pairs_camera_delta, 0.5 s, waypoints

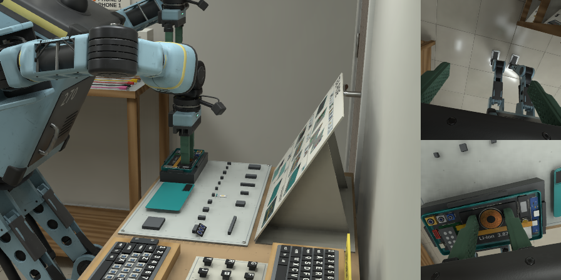R -57 41 1603, -1 96 29, -19 28 -94, 36. L -107 -265 1898, -1 96 29, -17 29 -94, 110. Base. Camera 1405, 1 -96 -29

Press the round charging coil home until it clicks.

R: position x=+0 y=-4 z=-1 | L: position x=+0 y=+0 z=+0 | base forward=+0 left=+0 turn_left=+0.0
